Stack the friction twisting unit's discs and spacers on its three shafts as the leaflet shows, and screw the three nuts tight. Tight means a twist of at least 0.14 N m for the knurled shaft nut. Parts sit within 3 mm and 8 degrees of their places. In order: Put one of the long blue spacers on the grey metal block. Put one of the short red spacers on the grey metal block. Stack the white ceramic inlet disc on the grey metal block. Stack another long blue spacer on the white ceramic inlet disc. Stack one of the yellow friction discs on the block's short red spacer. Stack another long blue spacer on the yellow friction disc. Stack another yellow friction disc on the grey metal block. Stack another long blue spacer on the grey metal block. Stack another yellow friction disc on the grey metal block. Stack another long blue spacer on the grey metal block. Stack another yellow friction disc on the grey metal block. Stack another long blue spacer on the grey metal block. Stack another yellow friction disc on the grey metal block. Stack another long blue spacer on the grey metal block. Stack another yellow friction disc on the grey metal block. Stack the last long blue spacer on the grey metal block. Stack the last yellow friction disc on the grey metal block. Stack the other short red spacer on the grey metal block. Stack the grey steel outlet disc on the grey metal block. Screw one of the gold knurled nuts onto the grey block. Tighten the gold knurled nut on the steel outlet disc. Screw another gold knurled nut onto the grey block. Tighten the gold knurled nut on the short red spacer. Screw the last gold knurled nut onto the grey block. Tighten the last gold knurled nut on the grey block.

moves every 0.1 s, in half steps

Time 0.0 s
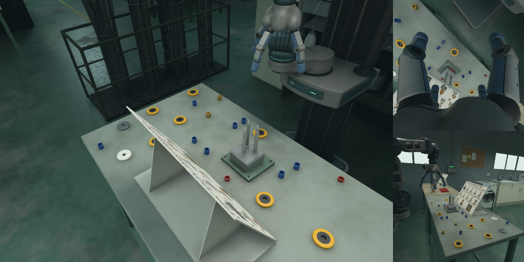C541 R558594444500600500558500419160t500407658i593500658m500593658r407500658e584537510

hold
B503500494
B512500480
B524499462
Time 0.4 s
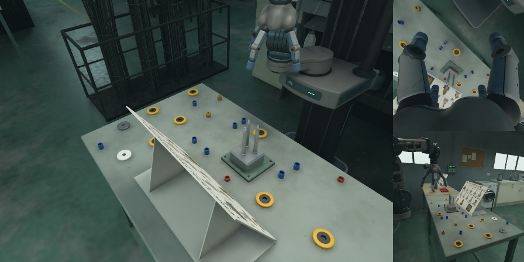C541 R553593446500600500555500417160t500407658i593500658m500593658r407500658e581537510

R494504499 B533498447
R494504501 B537498440
B537498441
B533498448
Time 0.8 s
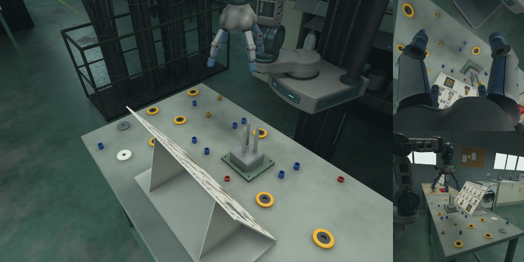C541 R525594454500600500539500408160t500407658i593500658m500593658r407500658e566537512

B525499460
B514499479
R506496499 B507500499
B509500519
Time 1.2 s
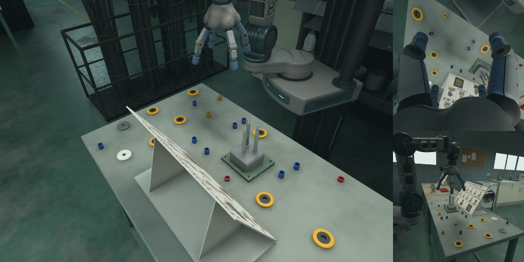C541 R516594457500600500534500406160t500407658i593500658m500593658r407500658e559537513

B518500537
R498500496 B527501551
B532502561
R502500496 B533502563
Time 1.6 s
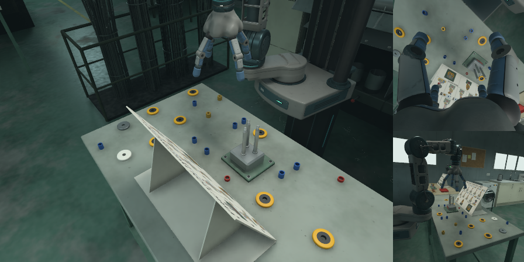C541 R516594436500600500549500413160t500407658i593500658m500593658r407500658e550537501

B531502558
B526501547
B518501532
R500498504 B508500514
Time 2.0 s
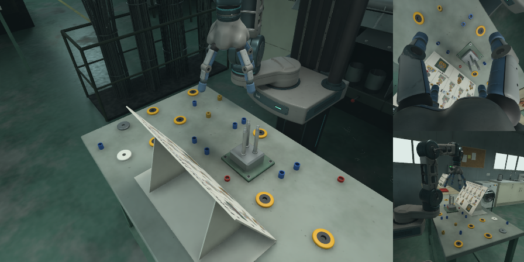C541 R518594421500600501559500420160t500407658i593500658m500593658r407500658e542537487

hold
hold
hold
hold
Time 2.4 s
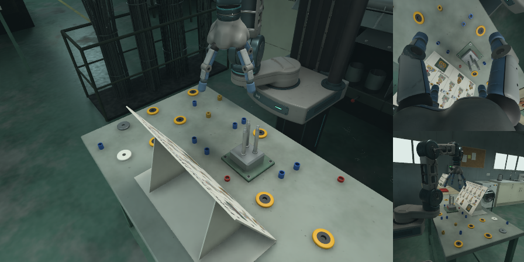C541 R518593421500600500560500420160t500407658i593500658m500593658r407500658e542537487

hold
R500486504e485500514
R505472507e484500520
R519468522e495500525
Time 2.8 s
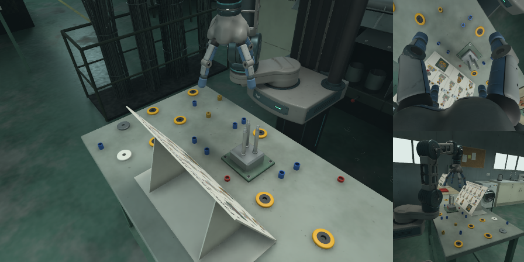C541 R518591422500600500560500420160t500407658i593500658m500593658r407500658e540537489

R535478538
R542490550
R538496550
R528500535
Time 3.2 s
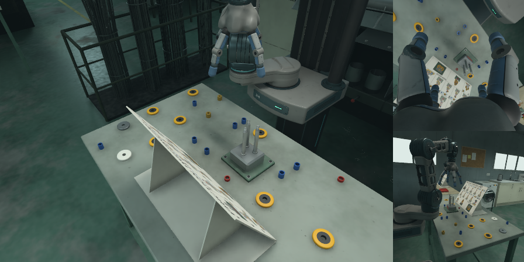C541 R526588432500600500560500420160t500407658i593500658m500593658r407500658e542538499

hold
R504500504
hold
hold
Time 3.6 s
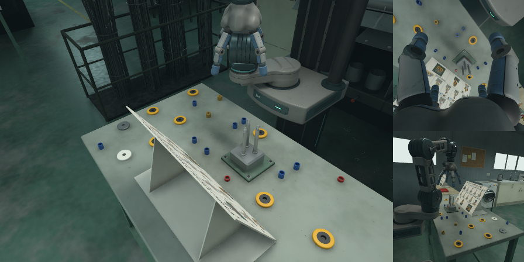C541 R528588433500600500560500420160t500407658i593500658m500593658r407500658e542538502

hold
R498498498
R496496498e509502495
R494494499e517504490
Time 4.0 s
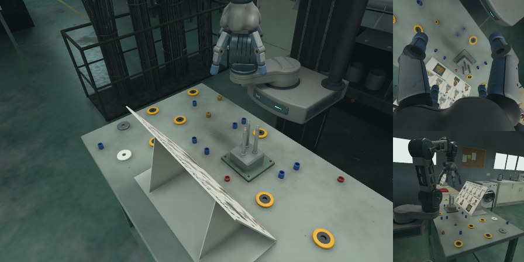C541 R527587433500600500560500420160t500407658i593500658m500593658r407500658e543539501

R496492498e523506487
R498490498e528508485
R500490500e534510484
R504494500e535510486
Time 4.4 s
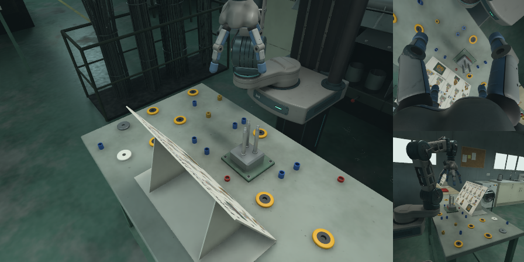C541 R527585432500600500560500420160t500407658i593500658m500593658r407500658e549540498

R506496501e529508489
R506496501e519504494
Re510502497
hold
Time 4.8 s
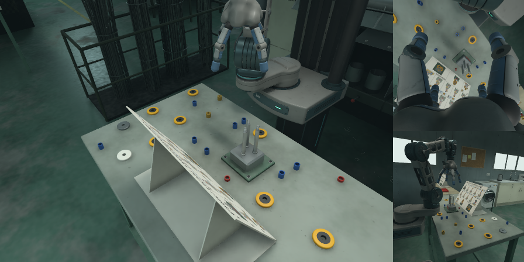C541 R528585432500600500560500420160t500407658i593500658m500593658r407500658e553541497

hold
hold
R489504493t500509500i491500500m500491500r509500500
R478512484t500512500i488500500m500488500r512500500
R474522481t500511500i489500500m500489500r511500500
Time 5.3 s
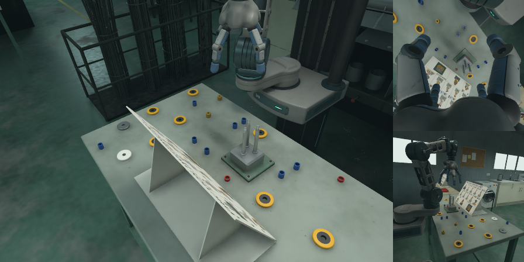C541 R526585432500600500560500420157t500412658i588500658m500588658r412500658e552541495

R476530481t500511499i490500499m500490499r510500499
R478534482t500511500i489500500m500489500r511500500
R478536482t500511500i489500500m500489500r511500500
R478538484t500512500i489500500m500489500r511500500
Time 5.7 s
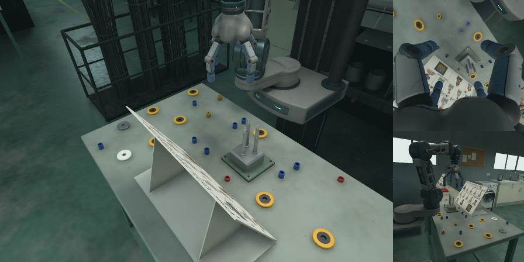C541 R521593427500600501560500420125t500429658i573500658m500573658r427500658e550539491

R480536484t500511500i489500500m500489500r511500500
R480538484t500511500i489500500m500489500r511500500
R480538482t500512500i489500500m500489500r511500500
R480538484t500512500i489500500m500489500r511500500
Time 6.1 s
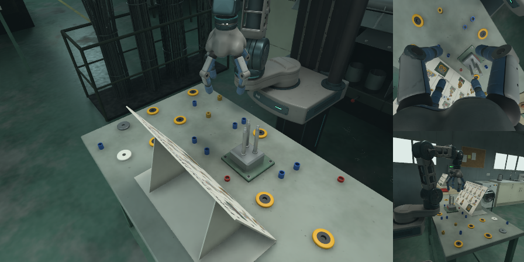C541 R517600424500600501560500420100t500442658i561500658m500561658r439500658e549538488

R480538484t500512500i488500500m500488500r512500500
R480538486t500512500i488500500m500488500r512500500
R480538486t500512500i488500500m500488500r512500500
R482538486t500513500i487500500m500487500r513500500
